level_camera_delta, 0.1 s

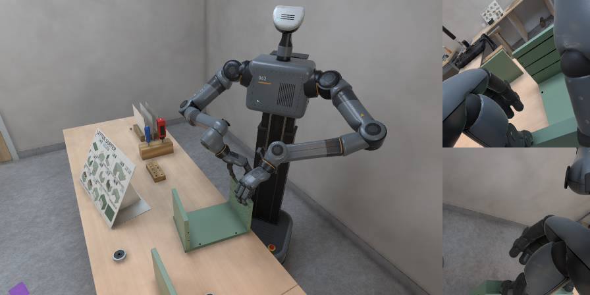R 103 737 954, 12 99 -1, 99 -12 -8, 34, tips 18 22 124, 26 73 125, 6 73 124, -15 73 121. L 119 737 815, -11 99 -8, 81 14 57, 29, tips 19 -25 124, 26 -71 124, 6 -70 124, -15 -70 121. Base. Camera 933, 2 53 85, 100 -3 0

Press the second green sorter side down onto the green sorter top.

R499496500500500497501t500499501i500500500m500501500r500499500 L501495501500499501509t503508501 B500500500
